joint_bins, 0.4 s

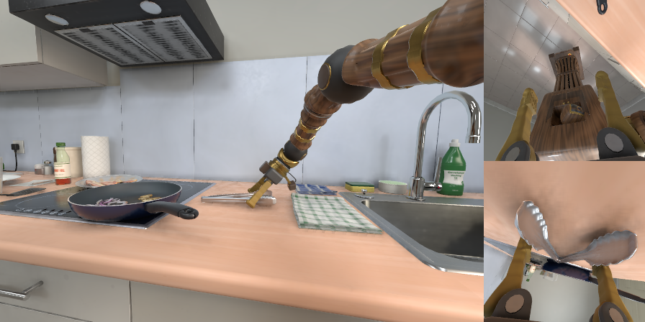R joints 110 35 -15 49 53 -59 68, 608 -510 921, 51 41 -76, -69 72 -7, 100. L joints 154 -2 61 77 -23 -88 59, 361 -49 1243, 0 1 -100, 0 -100 -1, 100. Torso joints 389. Camera 157 -61 1097, 74 -66 -9, -67 -75 1

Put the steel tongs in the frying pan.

129 128 128 129 128 129 129 153 128 128 128 128 128 128 128 255 128
